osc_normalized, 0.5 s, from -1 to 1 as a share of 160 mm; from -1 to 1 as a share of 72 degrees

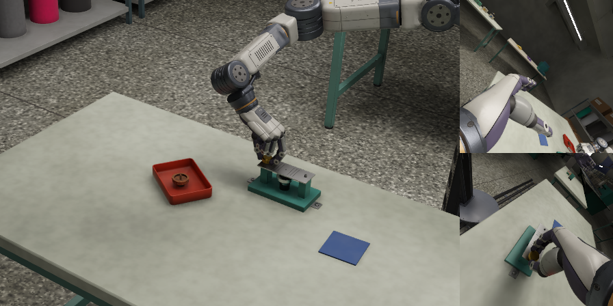R 388 -586 87, -1 0 -100, 27 96 0, 19, tips 14 30 124, 23 63 125, 7 64 126, -10 41 58, -21 40 53. L 634 83 284, -8 -100 0, -99 8 -7, 96, tips 15 12 123, 21 -106 124, 4 -106 125, -13 -107 122, -28 -104 102. Base. Camera 1983 -362 1082, -84 -17 -52, -22 97 4

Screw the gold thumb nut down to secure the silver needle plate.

[0.000, 0.009, 0.001, -0.004, -0.001, -0.353, 0.90, 0.010, -0.014, 0.008, 0.003, 0.010, -0.002, -0.004, 0.002, 0.001, -0.003, 0.006, 0.004, 0.000, 0.000, 0.000, 0.000, 0.000, 0.000, 0.000, 0.000, 0.000, -1.00, 0.000, 0.000, 0.000, 0.000, 0.000, 0.000, 0.000, 0.000, 0.000, 0.000, 0.000, 0.000, 0.000, 0.000, 0.000, 0.000, 0.000, 0.000]
